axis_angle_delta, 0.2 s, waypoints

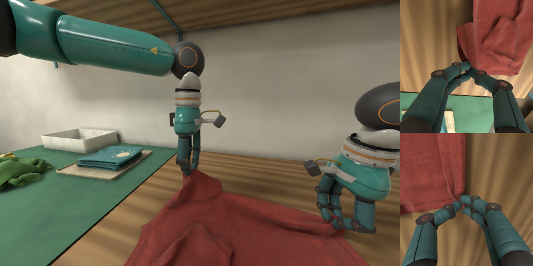R 508 -174 43, 16 3 -99, 97 16 16, 0, tips 0 -17 143, 12 -3 144, -12 -4 144. L 471 142 124, 0 0 -100, -100 -7 0, 0, tips 0 12 144, 12 0 146, -12 1 145. Base. Head 18 14. Camera 197 28 286, 92 29 -24, 30 -95 0

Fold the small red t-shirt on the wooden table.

right position: 0.0 0.0 0.0; rotation: 0.07 -1.00 0.02 0.4; thumb: 0.0 2.0 -1.0; index: 0.0 -1.6 -0.9; middle: 0.0 -1.6 -1.0
left position: -0.2 -0.1 0.0; rotation: 0.00 0.00 1.00 0.5; thumb: 0.0 -2.2 -1.2; index: 0.0 2.0 -1.2; middle: 0.0 1.6 -0.9
